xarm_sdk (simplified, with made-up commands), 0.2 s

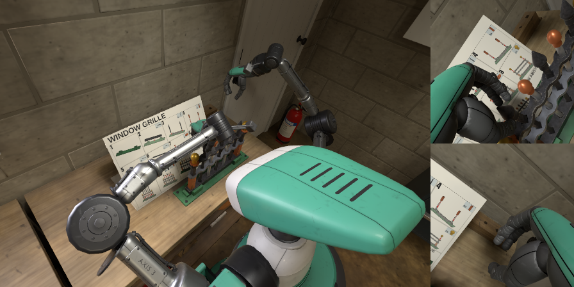R 523 -319 326, 0 2 -100, 100 1 0, 25, tips 15 27 125, 23 67 125, 6 67 125, -10 40 66, -22 39 60. L 439 -103 250, 5 -2 -100, -86 52 -5, 25, tips 15 -27 124, 24 -67 125, 7 -67 126, -10 -40 65, -22 -39 59. Base. Camera 98 322 815, 41 -57 -71, -71 -69 15
right.set_servo_cartesian([523.4, -318.6, 326.3, 179.9, -1.1, 90.7])
right.set_gripper_position(222)
right.move_thumb(14.9, 26.6, 124.5)
right.move_index(23.4, 66.8, 125.3)
right.move_middle(6.2, 66.6, 125.3)
right.move_ring(-9.6, 40.5, 65.9)
right.move_little(-21.6, 39.1, 59.6)
left.set_servo_cartesian([438.7, -102.5, 249.6, -177.0, 0.7, -121.1])
left.set_gripper_position(225)
left.move_thumb(15.0, -26.5, 124.4)
left.move_index(23.8, -66.8, 125.5)
left.move_middle(6.9, -67.1, 125.5)
left.move_ring(-9.8, -40.0, 64.6)
left.move_little(-21.7, -38.7, 59.0)
base.move(0.0, 0.0, 0.0)

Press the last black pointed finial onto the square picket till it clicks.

right.set_servo_cartesian([523.3, -318.6, 326.4, 179.9, -1.0, 90.7])
right.set_gripper_position(220)
right.move_thumb(14.9, 26.1, 124.4)
right.move_index(23.4, 66.8, 125.2)
right.move_middle(6.2, 66.5, 125.4)
right.move_ring(-9.5, 40.0, 65.3)
right.move_little(-21.4, 39.1, 58.9)
left.set_servo_cartesian([441.3, -104.1, 272.2, -178.4, 0.2, -121.1])
left.set_gripper_position(224)
left.move_thumb(15.0, -26.7, 124.4)
left.move_index(23.8, -66.9, 125.5)
left.move_middle(6.8, -67.8, 125.5)
left.move_ring(-10.0, -40.0, 65.9)
left.move_little(-21.4, -39.0, 59.1)
base.move(0.1, 0.0, 0.0)
